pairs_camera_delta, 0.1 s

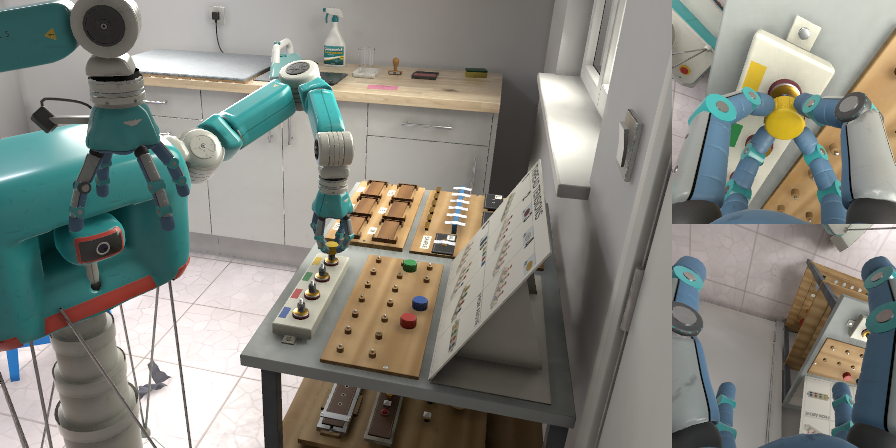R -249 -24 737, -2 91 42, 67 -31 68, 126, tips 0 -73 123, 72 0 123, 0 72 123, -72 0 123. L -10 44 1282, -3 91 42, 58 -33 74, 24, tips 0 19 123, 18 0 122, 0 -19 123, -20 0 122. Base. Camera 1450, 2 -91 -42

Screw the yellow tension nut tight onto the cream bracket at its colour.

R: position x=+0 y=+0 z=+0 | L: position x=+0 y=+0 z=-1 rotation rx=-0.7 ry=+24.3 rz=+11.8 grip=-15 thumb thumb_x=+0 thumb_y=-6 thumb_z=-3 index index_x=-8 index_y=+0 index_z=-4 middle middle_x=+0 middle_y=+9 middle_z=-4 ring ring_x=+8 ring_y=+0 ring_z=-3
